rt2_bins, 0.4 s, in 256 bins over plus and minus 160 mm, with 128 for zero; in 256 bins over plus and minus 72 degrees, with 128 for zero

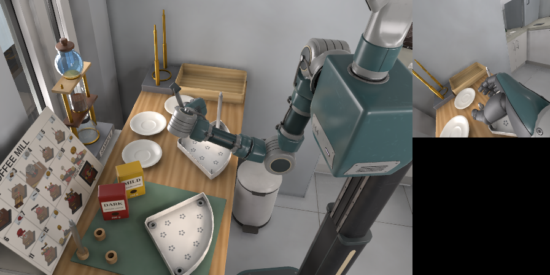R 387 -417 216, 34 -76 -55, -91 -41 0, 44, tips 15 17 125, 21 76 126, 4 77 125, -12 77 121, -27 79 110. Base. Camera 463 564 993, -12 -72 -69, -99 11 5

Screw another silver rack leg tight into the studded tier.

0 127 116 124 128 127 158 164 128 135 127 128 124 128 128 125 128 128 125 128 128 125 127 128 128 128
